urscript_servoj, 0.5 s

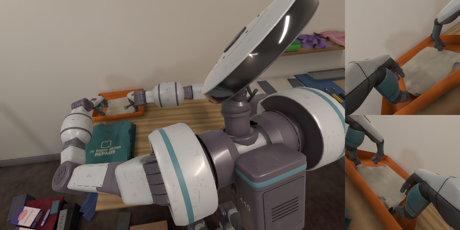R joints 95 4 -86 74 18 -65 74, 860 242 824, 26 4 -96, 95 16 27, 48, tips 22 23 153, 30 92 154, 6 92 155. L joints 69 48 -35 72 72 -43 -18, 908 450 826, 24 -9 -97, -91 33 -26, 48, tips 21 -24 153, 30 -92 155, 6 -92 154. Torso joints 435. Base. Camera -140 251 1660, 68 -19 -71, -33 -94 -6
servoj([1.6587, 0.0667, -1.5096, 1.2934, 0.3094, -1.1327, 1.2999]) # right
rq_move(151) # right
set_thumb([0.022, 0.023, 0.153]) # right
set_index([0.030, 0.092, 0.154]) # right
set_middle([0.006, 0.092, 0.155]) # right
servoj([1.1999, 0.8461, -0.6087, 1.2597, 1.2479, -0.7482, -0.3193]) # left
rq_move(152) # left
set_thumb([0.021, -0.024, 0.153]) # left
set_index([0.030, -0.092, 0.155]) # left
set_middle([0.006, -0.092, 0.154]) # left
set_torso([0.435])
set_base([0.000, 0.000, 0.0000])

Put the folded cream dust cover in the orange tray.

servoj([1.6820, 0.0925, -1.5034, 1.3384, 0.3594, -1.1708, 1.2882]) # right
rq_move(152) # right
set_thumb([0.021, 0.024, 0.153]) # right
set_middle([0.006, 0.093, 0.155]) # right
servoj([1.2375, 0.8528, -0.6094, 1.2351, 1.2780, -0.8077, -0.3570]) # left
set_thumb([0.021, -0.023, 0.154]) # left
set_middle([0.006, -0.093, 0.154]) # left
set_base([0.000, 0.000, -0.0001])
